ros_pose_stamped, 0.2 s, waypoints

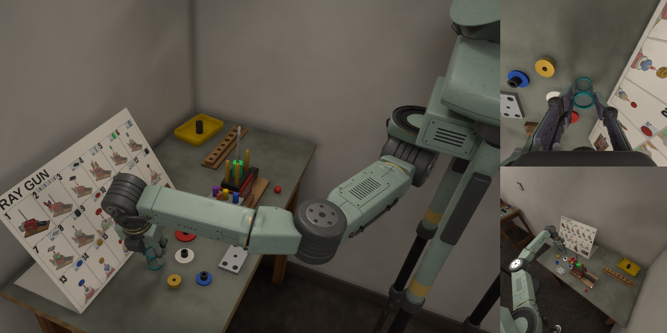R 697 399 827, 8 -28 -96, 96 27 0, 36. Base. Camera 244 870 1571, 33 -72 -61, -89 -45 6
pose: {position: {x: 0.6973, y: 0.3989, z: 0.8266}, orientation: {x: 0.597, y: 0.789, z: -0.089, w: 0.118}}
gripper: {position: 0.0362}
base: {forward: 0.0000, left: 0.0000, turn_left: 0.000}

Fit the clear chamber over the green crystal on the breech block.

pose: {position: {x: 0.6967, y: 0.3976, z: 0.8456}, orientation: {x: 0.597, y: 0.789, z: -0.089, w: 0.118}}
gripper: {position: 0.0328}
base: {forward: 0.0001, left: 0.0000, turn_left: 0.000}
